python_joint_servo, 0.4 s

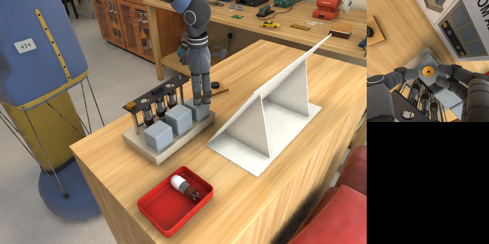R joints 132 -6 -141 84 -36 46 -126, 832 125 115, 0 0 -100, 64 -77 0, 37, tips 0 -31 158, 15 29 160, -15 29 160. Torso joints 504. Camera 1226 -464 593, -48 60 -63, 81 58 -7
arm.servo_j([2.302, -0.111, -2.469, 1.474, -0.624, 0.800, -2.192])
arm.gripper.move(0.037)
arm.move_thumb(0.000, -0.031, 0.158)
arm.move_index(0.015, 0.029, 0.160)
arm.move_middle(-0.015, 0.029, 0.160)
torso.move(0.504)

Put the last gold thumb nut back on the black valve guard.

arm.servo_j([2.275, -0.097, -2.439, 1.474, -0.671, 0.769, -2.217])
